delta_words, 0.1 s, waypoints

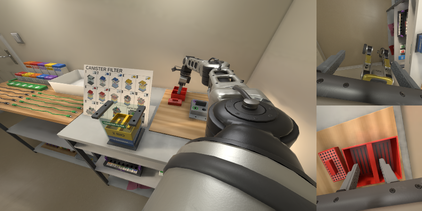R 159 390 684, -14 99 7, 32 -2 95, 48. L -365 89 -42, 0 100 0, 59 0 81, 110. Base. Head -54 38. Camera 455, 0 61 79, 100 0 0

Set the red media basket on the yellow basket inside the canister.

R left 1 down 6 tipaway 0 close 40 L right 0 B500500500 E504500
